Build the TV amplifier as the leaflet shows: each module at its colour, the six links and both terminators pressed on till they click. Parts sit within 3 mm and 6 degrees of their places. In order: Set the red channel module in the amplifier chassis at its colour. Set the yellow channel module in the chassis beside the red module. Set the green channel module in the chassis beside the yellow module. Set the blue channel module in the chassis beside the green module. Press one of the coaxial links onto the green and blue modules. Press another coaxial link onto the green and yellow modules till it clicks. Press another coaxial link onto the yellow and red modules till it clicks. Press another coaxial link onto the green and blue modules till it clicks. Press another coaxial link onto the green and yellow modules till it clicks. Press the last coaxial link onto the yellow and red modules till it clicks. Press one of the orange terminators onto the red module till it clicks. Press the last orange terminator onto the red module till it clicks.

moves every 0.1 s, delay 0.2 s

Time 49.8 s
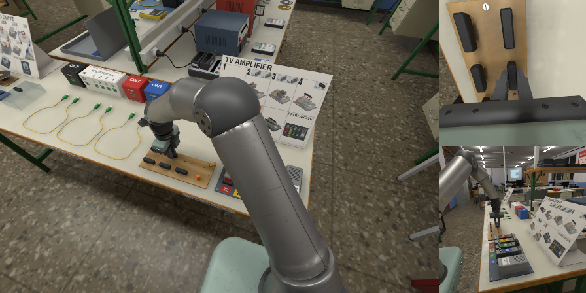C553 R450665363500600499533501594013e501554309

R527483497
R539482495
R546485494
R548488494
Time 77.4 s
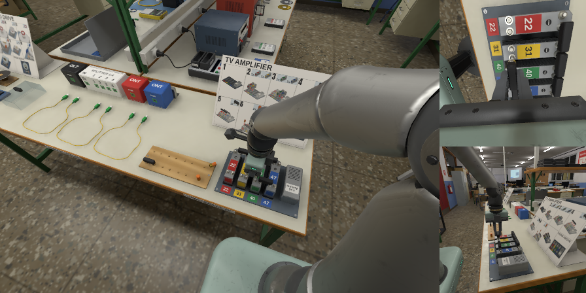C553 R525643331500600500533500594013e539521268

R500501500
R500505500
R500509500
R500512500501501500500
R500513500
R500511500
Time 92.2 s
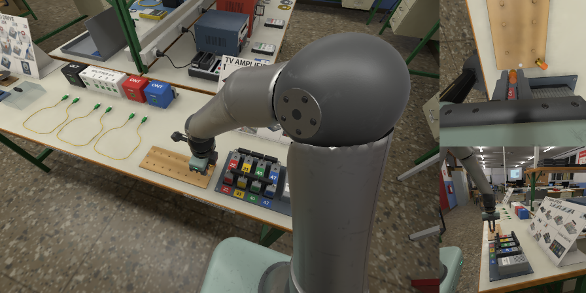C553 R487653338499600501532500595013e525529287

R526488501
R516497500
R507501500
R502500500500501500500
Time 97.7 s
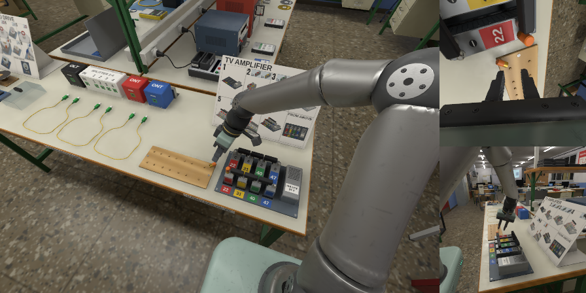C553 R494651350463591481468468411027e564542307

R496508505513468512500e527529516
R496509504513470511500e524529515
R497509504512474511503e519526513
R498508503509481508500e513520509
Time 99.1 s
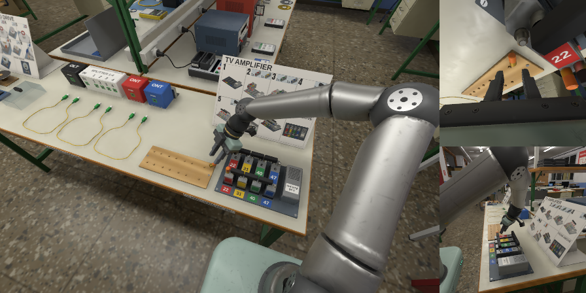C553 R492658353453585476545500411030e581563319

R497520498500498500500
R498516499
R499511499
hold
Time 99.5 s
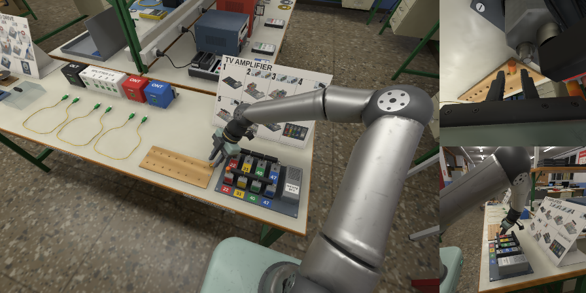C553 R491664352453585475547500412026e580567322

R500501500
R500500500501500500474
hold
hold
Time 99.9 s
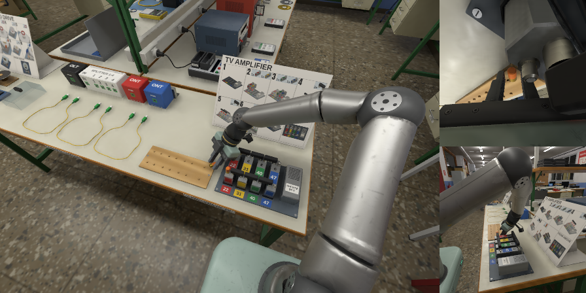C553 R491667352453585475547500412023e580568323

hold
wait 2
R500493500
R501487501499501498500
R507483502496504487500
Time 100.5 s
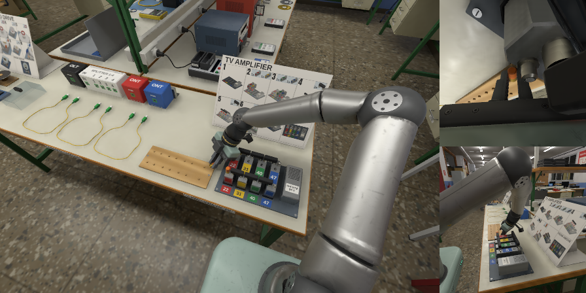C553 R491667352453585476547500412013e580568323

R512481504494508475500
R514480504494510467500
R517480505496512464500
R517480506498513463500
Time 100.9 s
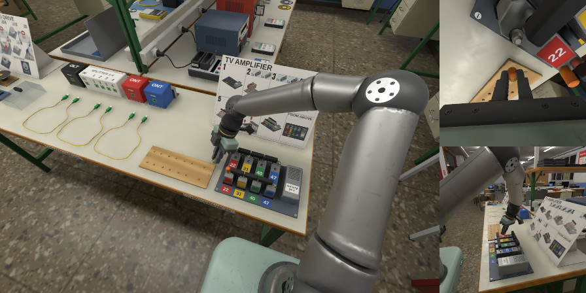C553 R494659354474593473538484409013e570558320

R518481505499513462500
R518481506501513461500
R517481506503512461500
R517482506506511462500
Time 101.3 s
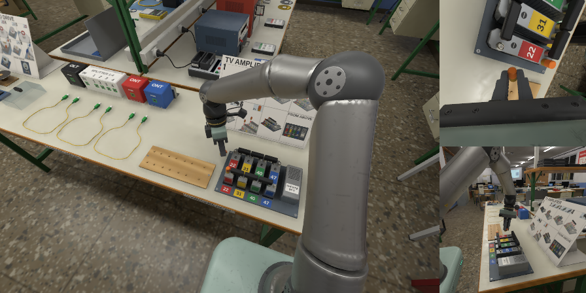C553 R502651356522593471505469405013e546549317

R517484506507510462500
R515488505508509464500
R512493505508507468500e470522510
R508501504506504478500
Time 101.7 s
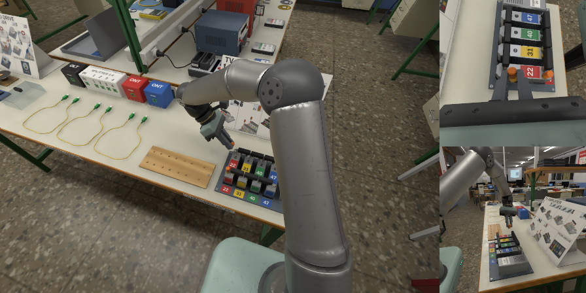C553 R509643359564571471474484405013e527553319

R505507502503501489500
R502506500501500496500
hold
hold
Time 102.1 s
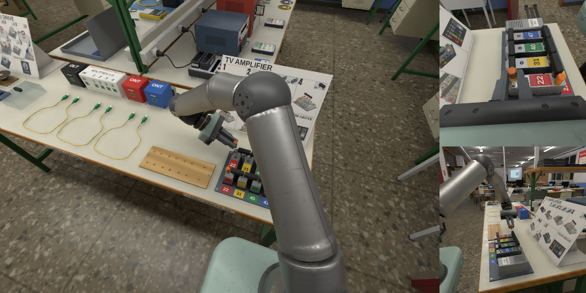C553 R513644360580552472467500406013e517561323

R500500500500500500500
hold
R501504500
R501509500
R501513500
R500514500
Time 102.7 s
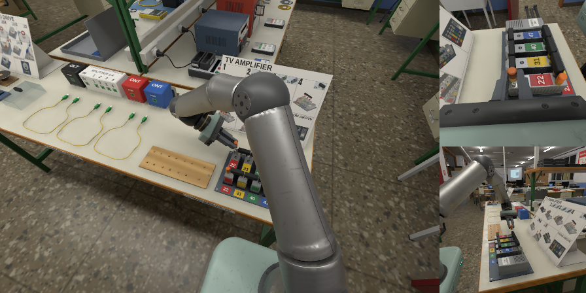C553 R513645360580552472467500406013e517562324

R500512500
R499508500
R499504500
hold
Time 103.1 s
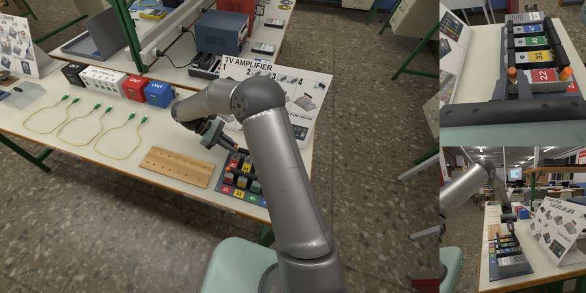C553 R513650360581552472467500406013e516564325

R500500500500501500500
hold
R500501500
R500503500
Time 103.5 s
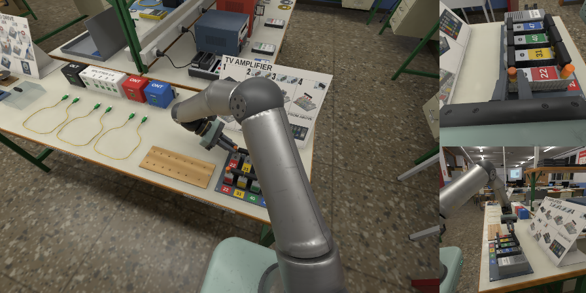C553 R513651360580552472467500406013e516565325

R500506500
R500507500
R500508500
hold
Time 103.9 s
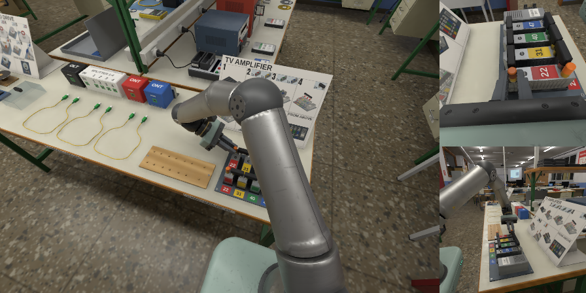C553 R513652360580552471466500406013e515566326

hold
hold
R500505500
R500503500
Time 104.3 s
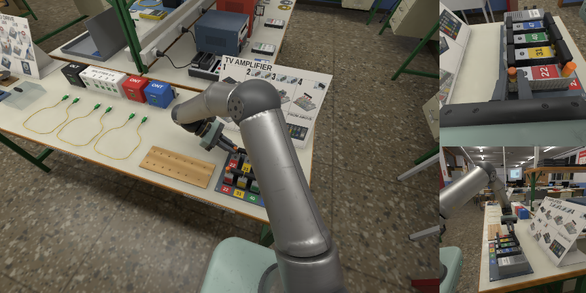C553 R513652360581551471466500406013e515566326

R500501500
R500500500500500501510
R500499500500500501507
hold
hold
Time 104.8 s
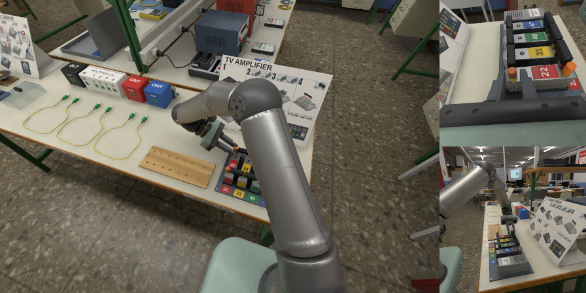C553 R513652360580552471466500406020e515566326

hold
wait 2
R500495500
R500488500
R502477498501500502500
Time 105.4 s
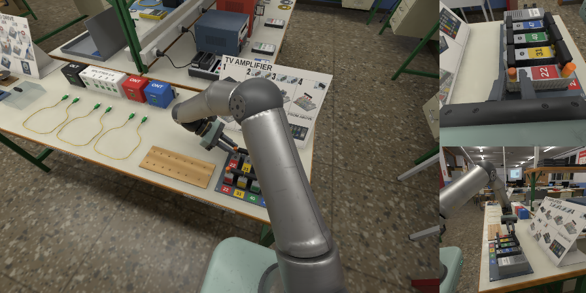C553 R513652360580552471466500406020e516565325

R505468496502500505509
R512466490505500513500
R518469484507500521517
R522474480509500527500
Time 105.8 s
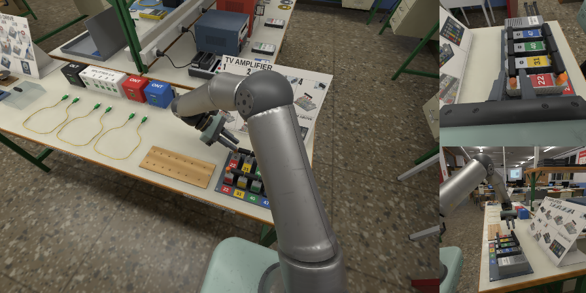C553 R514642359578556472467500406022e519558321

R523481478511500530510
R524485477511500532500
R523487477511500532508
R521490480510501529500
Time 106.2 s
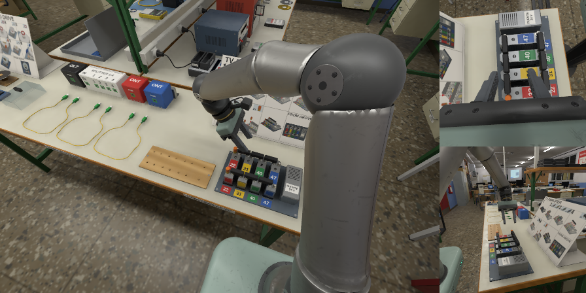C553 R523631351551584482467500406049e538534298

R518493484509501525500
R512498490506500517500
R507502494504500509500
R503503498502500504500
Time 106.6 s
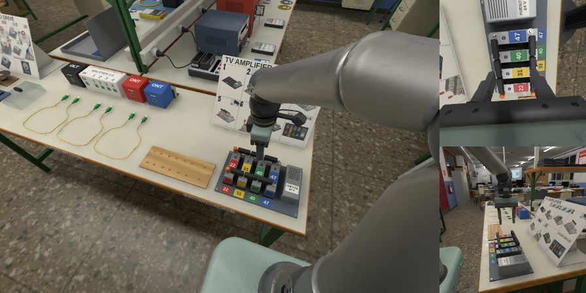C553 R532627342509600497466500406057e545521268

R501501499500500501503
hold
hold
hold
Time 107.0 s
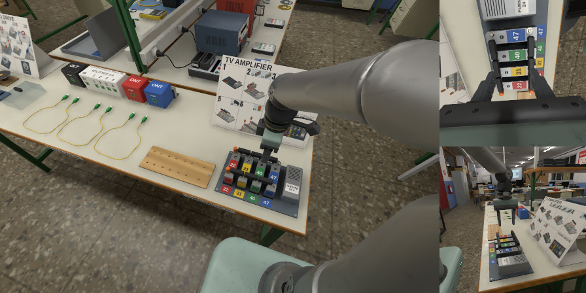C553 R534627340500600500466500406057e544520264

hold
hold
hold
hold
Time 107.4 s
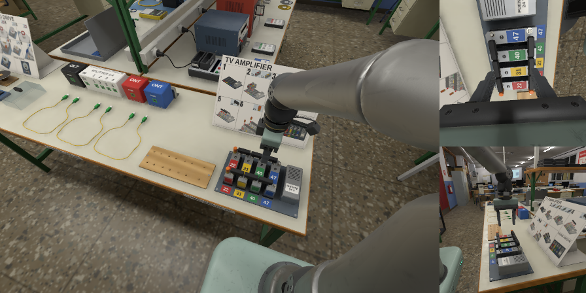C553 R534627340501600500466500406060e544520264

hold
hold
hold
hold
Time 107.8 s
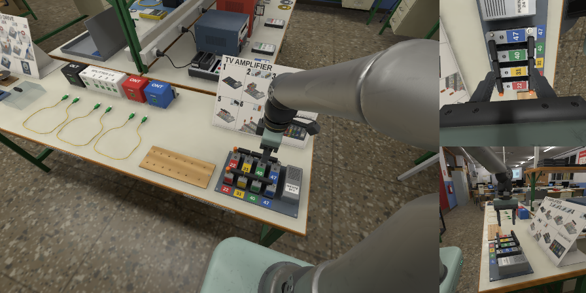C553 R534627340501600500466500406060e544520264

hold
hold
hold
hold
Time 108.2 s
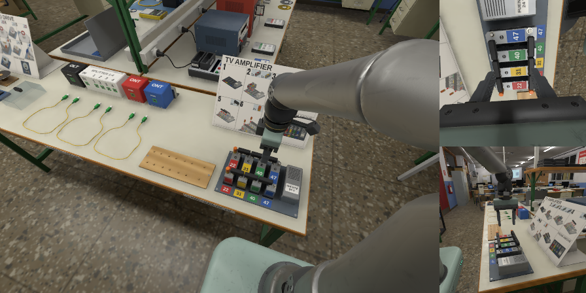C553 R534627340501600500466500406060e544520264

done
